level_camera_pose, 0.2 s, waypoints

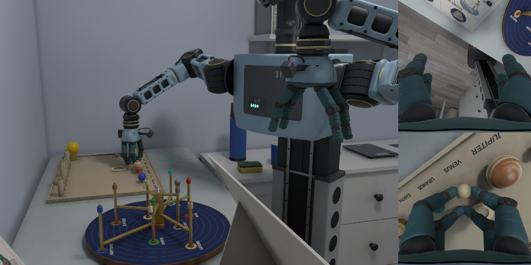R -257 414 1416, 0 100 0, -26 0 -96, 16, tips 19 -16 130, 19 15 130, -19 4 131, -19 -7 130. L 204 141 699, 0 100 0, -70 0 71, 112, tips 19 66 131, 19 -66 131, -19 -66 131, -19 66 131. Base. Camera 448, 0 21 98, 100 0 0
R436603604500600500474500404016t500500500i500500500m500500500r500500500 L551535425500600500430500571112t500500500i500500500m500500500r500500500 B500500500

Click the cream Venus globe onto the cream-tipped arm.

R435589596500600500487500401001t500508497i500486495m500486493r500514493
